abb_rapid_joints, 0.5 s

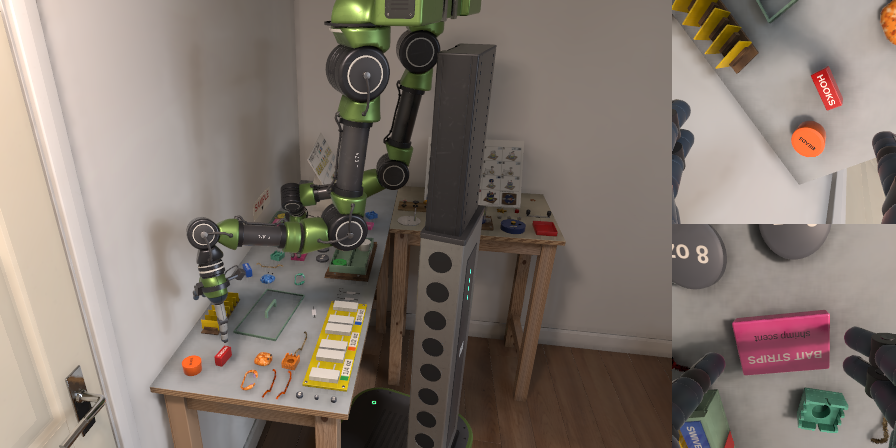R joints -25 3 78 -39 -89 -77, 456 -124 38, 0 0 -100, -27 96 0, 87, tips 0 -53 146, 12 51 147, -12 51 147. L joints 42 -1 102 -20 -107 -75, 370 467 143, 30 -16 -94, -82 45 -34, 126, tips 0 75 145, 12 -74 147, -12 -74 147. Torso joints 832. Base. Camera -384 1289 893, 40 -81 -42, -90 -44 -1
T_ROB_R: MoveAbsJ [-24.8,3.3,77.8,-39.4,-89.1,-77.1], vmax, fine, tool0;
T_ROB_R: g_MoveTo 86.7;
T_ROB_R: Set_thumb [0.0,-52.7,145.8];
T_ROB_R: Set_index [11.5,51.1,146.5];
T_ROB_R: Set_middle [-11.5,51.1,146.8];
T_ROB_L: MoveAbsJ [41.8,-0.9,102.1,-19.7,-107.0,-75.3], vmax, fine, tool0;
T_ROB_L: g_MoveTo 126.1;
T_ROB_L: Set_thumb [0.0,75.2,145.4];
T_ROB_L: Set_index [11.5,-74.1,146.5];
T_ROB_L: Set_middle [-11.5,-74.1,146.5];
Set_torso [831.9];
Set_base [0.0,0.0,0.0];

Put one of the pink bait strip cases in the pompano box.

T_ROB_R: MoveAbsJ [-24.8,4.1,73.4,-39.5,-86.2,-74.7], vmax, fine, tool0;
T_ROB_R: g_MoveTo 87.0;
T_ROB_R: Set_thumb [0.0,-53.1,145.7];
T_ROB_R: Set_index [11.5,51.4,147.1];
T_ROB_R: Set_middle [-11.5,51.6,146.8];
